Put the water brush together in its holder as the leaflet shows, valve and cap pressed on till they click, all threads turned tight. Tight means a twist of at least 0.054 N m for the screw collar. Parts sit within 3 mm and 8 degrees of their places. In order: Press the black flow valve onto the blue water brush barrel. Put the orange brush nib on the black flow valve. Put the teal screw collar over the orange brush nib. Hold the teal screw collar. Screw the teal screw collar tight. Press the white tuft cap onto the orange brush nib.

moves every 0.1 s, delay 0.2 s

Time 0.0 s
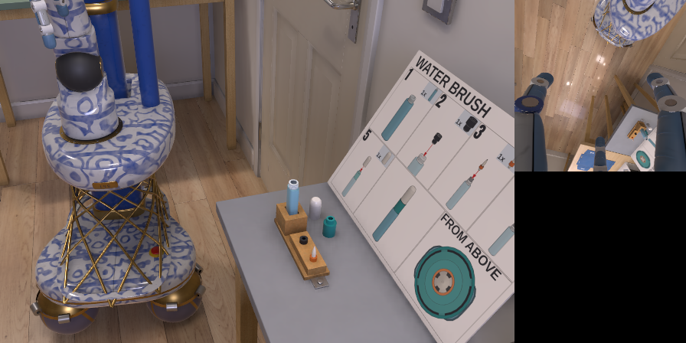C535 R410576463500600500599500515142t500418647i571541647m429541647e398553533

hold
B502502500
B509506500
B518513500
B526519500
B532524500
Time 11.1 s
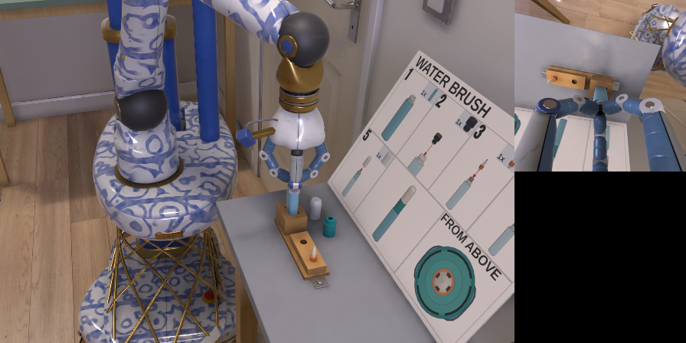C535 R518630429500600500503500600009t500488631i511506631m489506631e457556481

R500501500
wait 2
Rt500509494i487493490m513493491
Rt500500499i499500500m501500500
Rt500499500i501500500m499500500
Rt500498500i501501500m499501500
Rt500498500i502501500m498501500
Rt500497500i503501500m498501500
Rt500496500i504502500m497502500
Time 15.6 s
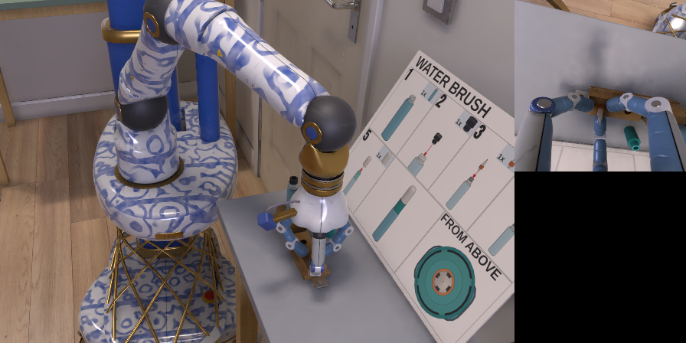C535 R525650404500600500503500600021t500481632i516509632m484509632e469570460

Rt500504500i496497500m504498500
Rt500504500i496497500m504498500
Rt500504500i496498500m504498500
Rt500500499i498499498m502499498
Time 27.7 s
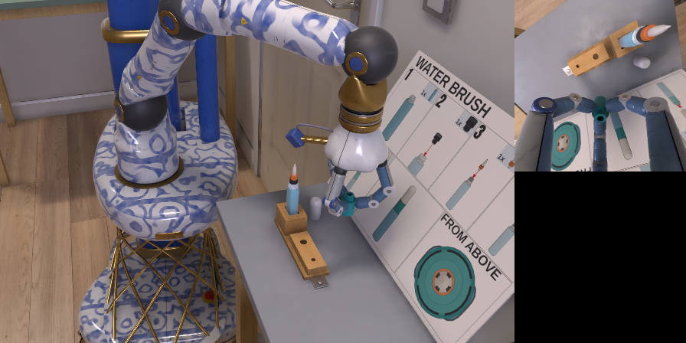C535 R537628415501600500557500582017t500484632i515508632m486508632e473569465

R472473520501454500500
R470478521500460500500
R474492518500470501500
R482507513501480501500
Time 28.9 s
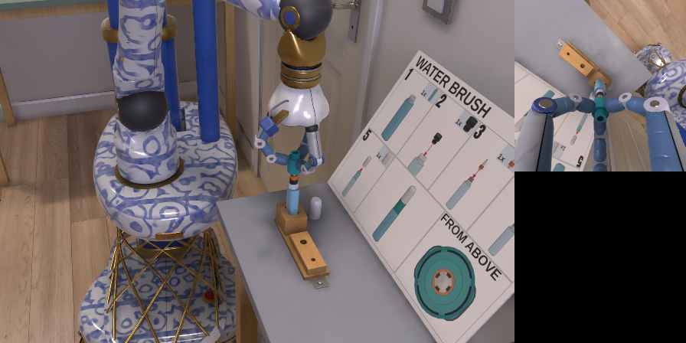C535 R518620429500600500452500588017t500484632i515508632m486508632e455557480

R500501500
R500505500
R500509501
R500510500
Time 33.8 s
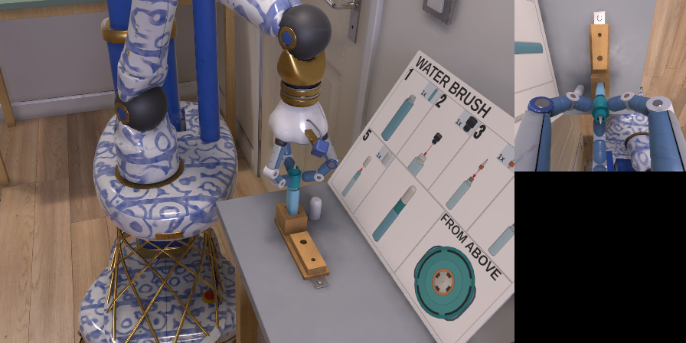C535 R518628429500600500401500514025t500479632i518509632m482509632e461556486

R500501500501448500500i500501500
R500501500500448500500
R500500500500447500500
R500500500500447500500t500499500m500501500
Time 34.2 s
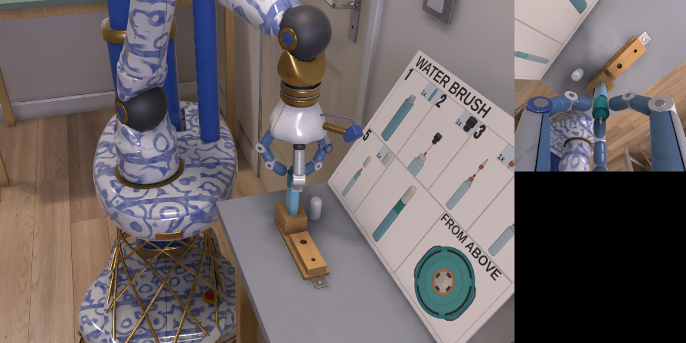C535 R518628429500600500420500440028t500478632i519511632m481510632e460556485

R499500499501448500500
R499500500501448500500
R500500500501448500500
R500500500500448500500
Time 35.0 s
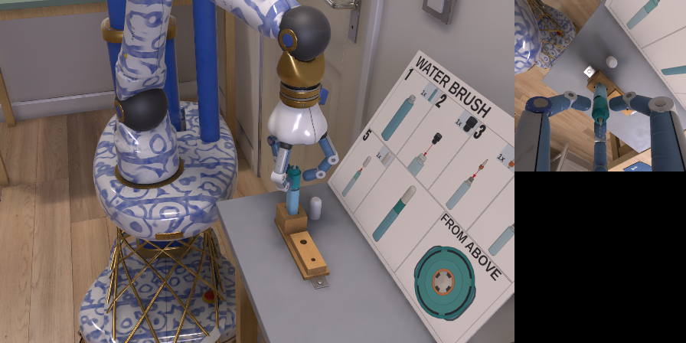C535 R518628429500600500561500421029t500477632i519511632m481511632e458556484

R500500500500448500500
R500500500500448500500
R500499500500448500500
R500500500500448500500
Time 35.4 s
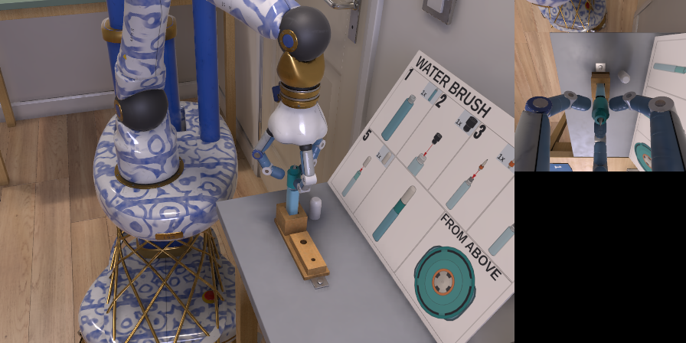C535 R518628429500600500599500488029t500477632i519511632m481511632e457556482

R500500500500448500500
R500500500501447500500
R500499500501447500500
R500499500500451500500
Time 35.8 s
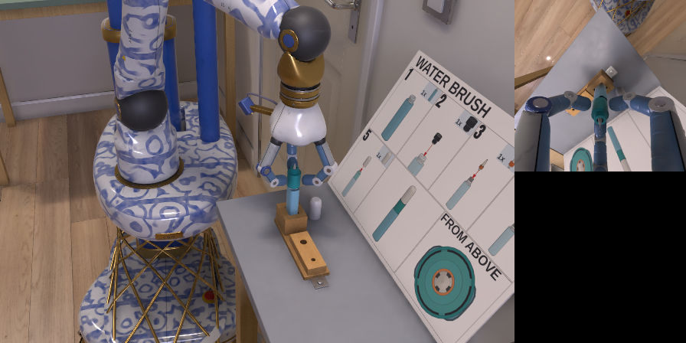C535 R518628429500600500579500562029t500477632i519511632m481511632e456557481

R500500500500470500500
R499500500500490500500
R500500500
hold
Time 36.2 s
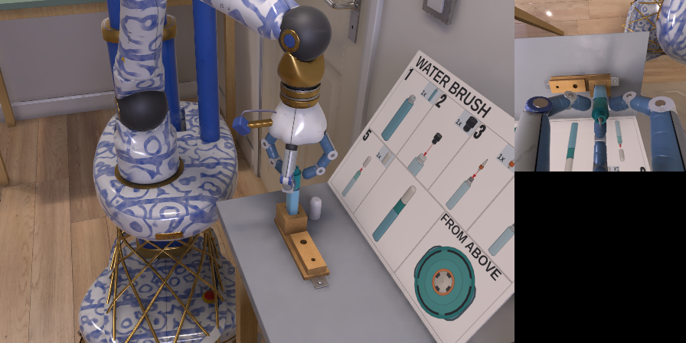C535 R518628429500600500525500597029t500477632i519511632m481511632e456557480

Rt500503500i498499500m502499500
R500500500500501500500t500505500i496498500m504498500
R500500500500504500500
R500500500500514500500t500504500i496498500m504498500
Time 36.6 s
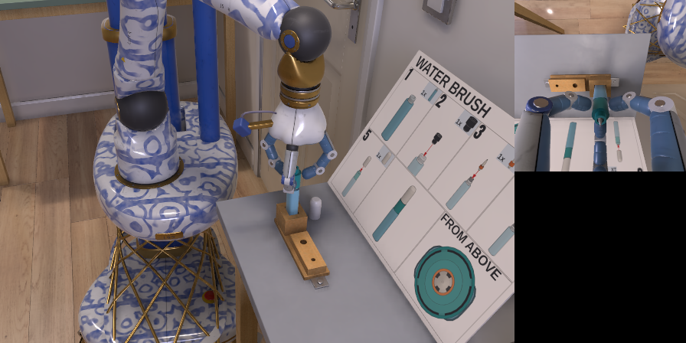C535 R518628429500600500524500597027t500479632i518511632m481511632e455557480

R500500500500525500500t500503500i496498500m504498500
R500501500500538500500t500500499i498499499m502499499
R500501500499549500500t500502498i494497496m505496496
R500501500499553500500t500505496i491494493m509494493
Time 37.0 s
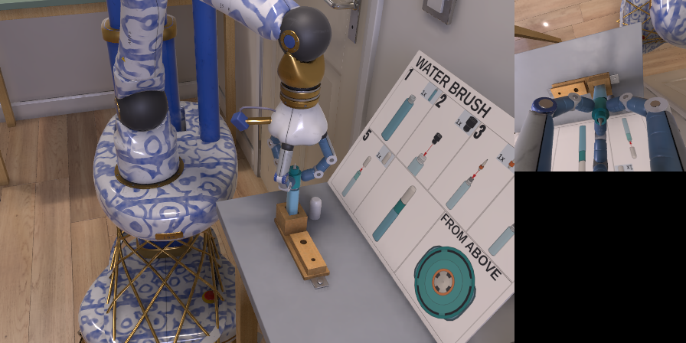C535 R518628429500600500549500587020t500482633i515509633m485510633e456557480

R499500500500553500500t500507496i490494493m509494493
R499500500500553500500i491495494m509495494
R500500500500554500500
R500500500500554500500
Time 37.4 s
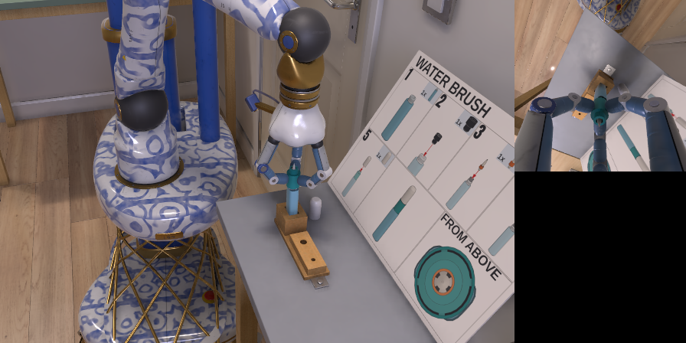C535 R518629429500600500597500526018t500482631i514508631m485508631e457557482

R500500500500553500500
R500500500500553500500
R500500500500553500500
R500500500500554500500
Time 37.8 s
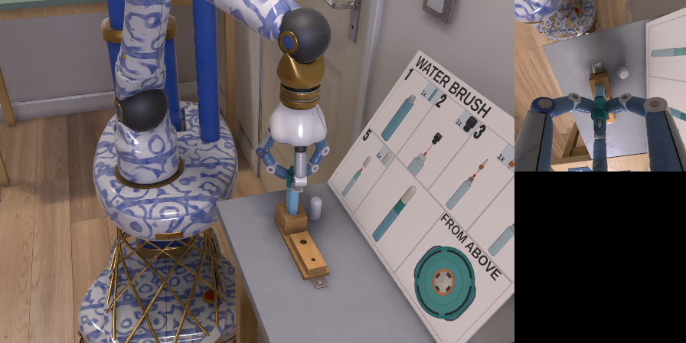C535 R518629429500600500586500448018t500483631i514508631m485508631e458556483

R499499500499554500500
R499499500499553500500
R500500500500553500500
R500500500500554500500
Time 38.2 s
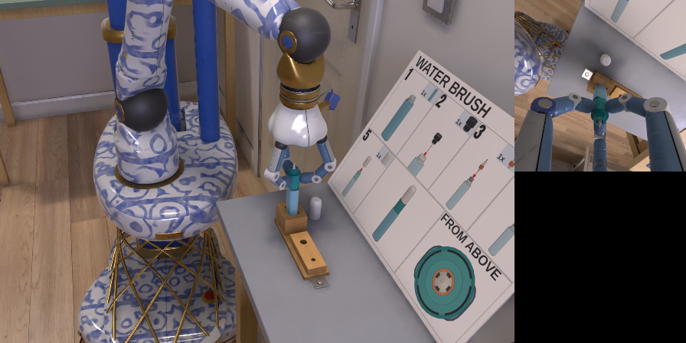C535 R518629429500600500522500402018t500483631i514508631m485508631e459556484

R500500500500553500500
R500500500500553500500
R500500500500554500500
R500500500499554500500
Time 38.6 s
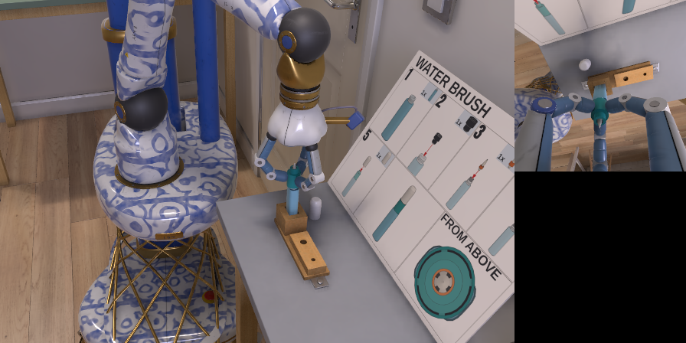C535 R518629429500600500445500417018t500483631i514508631m485508631e460556485

R499500500499553500500
R500500500500553500500
R500500500500553500500
R500500500500553501500
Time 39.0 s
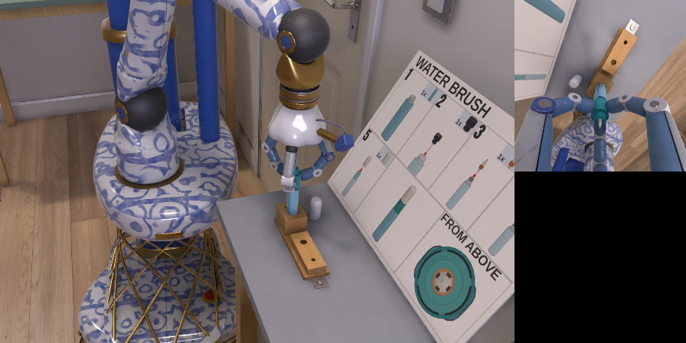C535 R518629429500600500402500482018t500483631i514508631m485508631e460556486

R500499500500550500500
R500499500499532500500
hold
hold
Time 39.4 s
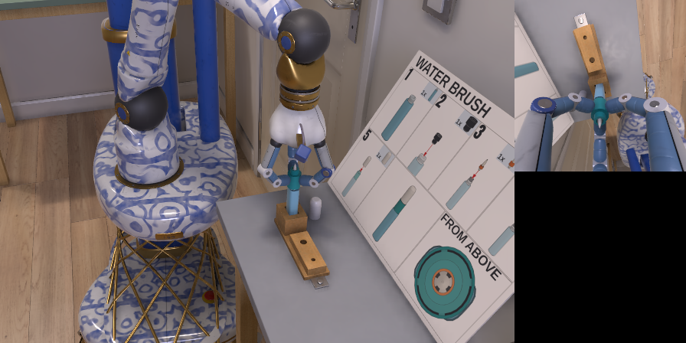C535 R518629429500600500416500554018t500483631i514508631m485508631e461556486

hold
Rt500503498i496497497m505498497
Rt500500499i499500500m501500500
R500500500500498500500t500499500i501500500m499500500
R500500500501494500500t500498500i501501500m499501500
R499499500501481500500t500498500i502501500m498501500
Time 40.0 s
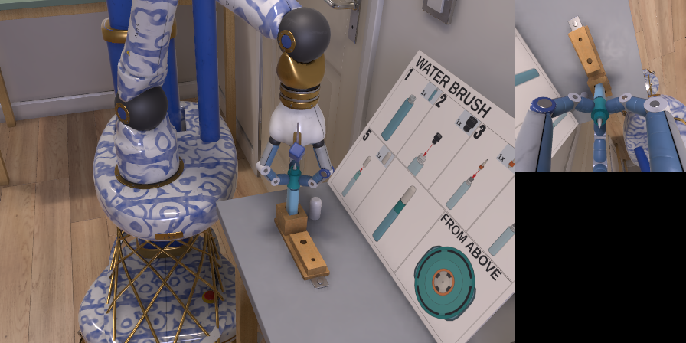C535 R518629429500600500418500557019t500482631i515509632m485508631e461556487

R499499500500467500500t500497500i502501500
R500499500500456500500t500498500m498501500
R500500500500450500500i502501500m498501500
R500500500500448500500
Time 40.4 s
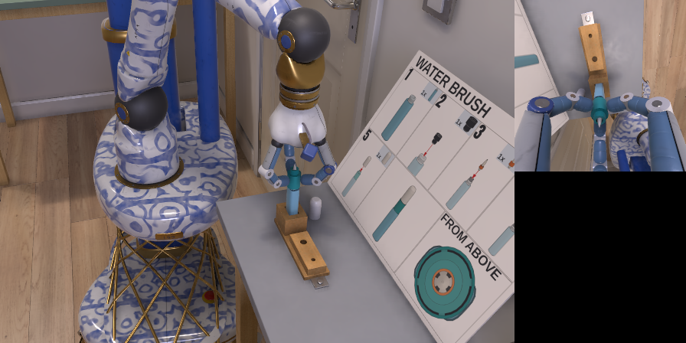C535 R518629429500600500405500532023t500479631i517510632m483509632e461556486

R500500500500448500500t500499501i502501501m499501501
R500500500501448500500
R500500500501448500500
R500500500500447500500
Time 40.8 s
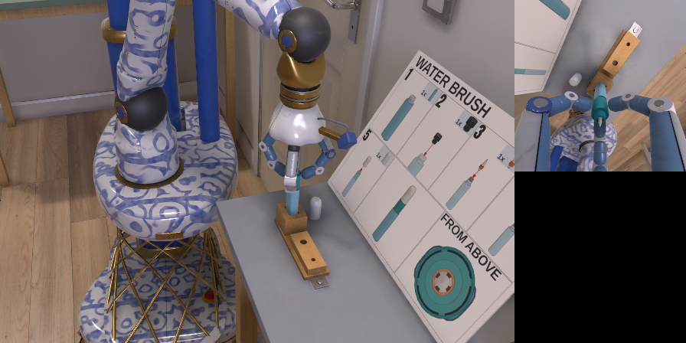C535 R518629429500600500410500457027t500478632i518511632m481510632e460556485

R500500500500447500500
R500499500501448500500
R500499500501448500500
R500500500500448500500e500499501
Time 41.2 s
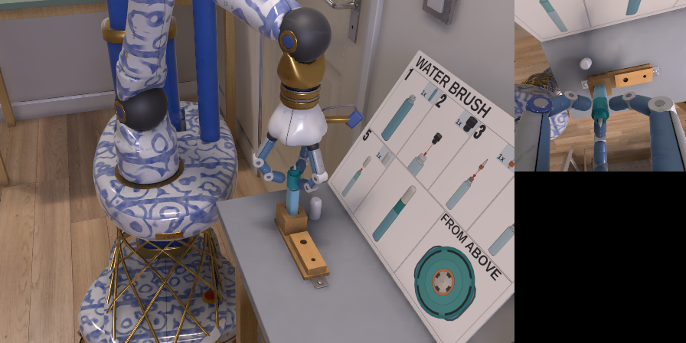C535 R518629429500600500468500405028t500477632i519511633m481511633e459556484

R499500500500448500500
R500500500501448500500
R500500500501447500500
R500500500500447500500
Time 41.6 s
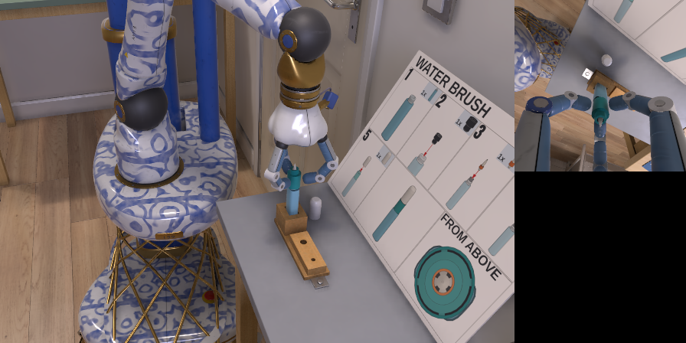C535 R518629429500600500544500410028t500477632i519511633m481511633e459556484

R500500500500448500500
R500500500501448500500
R500500500501448500500
R500499500500448500500
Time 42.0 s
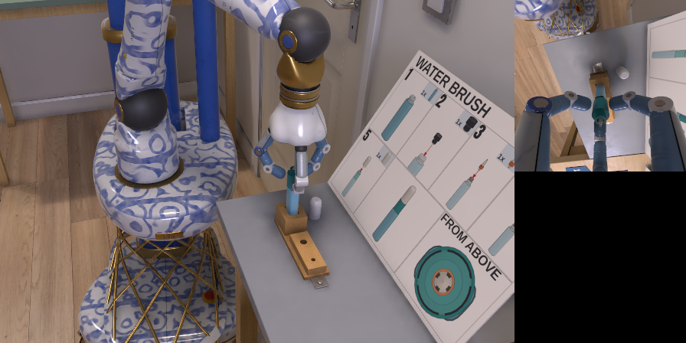C535 R518629429500600500595500469028t500477632i519511633m481511633e458556483

R500499500500448500500
R499500500500448500500
R500500500500447500500
R500499500500447500500
